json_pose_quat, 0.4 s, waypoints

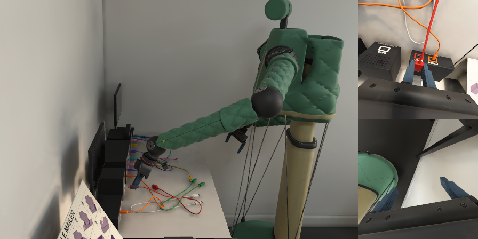R 247 -225 -5, 33 -15 -93, 68 -65 35, 110. L 722 672 130, 43 7 -90, -17 99 0, 20. Base. Camera 413 2043 889, 9 -95 -31, -99 -11 4
{"right": {"position": [0.247, -0.225, -0.005], "rotation": [0.139, 0.900, 0.395, 0.121], "gripper": 0.110}, "left": {"position": [0.722, 0.672, 0.130], "rotation": [0.223, -0.081, 0.971, 0.018], "gripper": 0.020}, "base": [0.000, 0.000, 0.000]}

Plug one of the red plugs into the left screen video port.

{"right": {"position": [0.246, -0.225, -0.005]}, "left": {"position": [0.722, 0.680, 0.116], "gripper": 0.000}}
